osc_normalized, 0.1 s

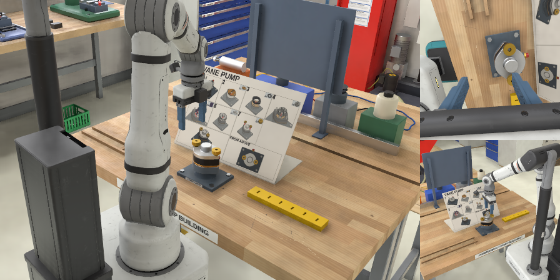R 387 215 1061, 1 1 -100, 100 2 1, 70. Base. Camera -474 -720 1675, 63 62 -47, 72 -70 3

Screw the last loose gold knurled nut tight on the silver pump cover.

[-0.064, -0.037, 0.066, 0.000, 0.000, 0.000, -0.27, 0.000, 0.000, 0.000]
